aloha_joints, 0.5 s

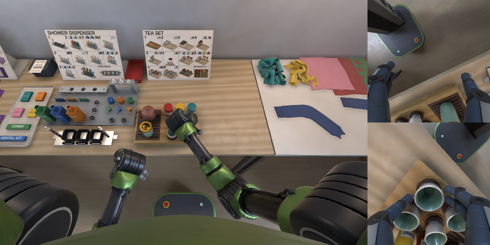R joints -36 6 94 -39 -90 -106, 472 -23 879, 0 0 -100, -74 67 0, 63, tips 0 -41 146, 12 39 146, -12 39 147. L joints -17 -33 134 -37 -87 -111, 282 230 917, 0 0 -100, 58 82 0, 126, tips 0 75 145, 12 -74 146, -12 -74 146. Torso joints 707. Base. Head 0 62. Camera 96 1 1694, 47 0 -88, 0 -100 0
[-0.293, -0.585, 2.338, -0.654, -1.513, -1.933, 1.00, 0.000, 0.075, 0.145, 0.012, -0.074, 0.146, -0.012, -0.074, 0.146, -0.625, 0.098, 1.648, -0.679, -1.573, -1.842, 0.50, 0.000, -0.041, 0.146, 0.012, 0.039, 0.146, -0.012, 0.039, 0.147, 0.707, 0.000, 0.000, 0.000, -0.001, 1.082]

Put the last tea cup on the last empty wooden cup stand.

[-0.294, -0.585, 2.338, -0.654, -1.513, -1.932, 1.00, 0.000, 0.076, 0.145, 0.012, -0.074, 0.147, -0.012, -0.074, 0.147, -0.574, 0.082, 1.833, -0.674, -1.674, -1.986, 0.50, 0.000, -0.041, 0.146, 0.012, 0.039, 0.146, -0.012, 0.040, 0.147, 0.707, 0.000, 0.000, 0.000, -0.002, 1.081]
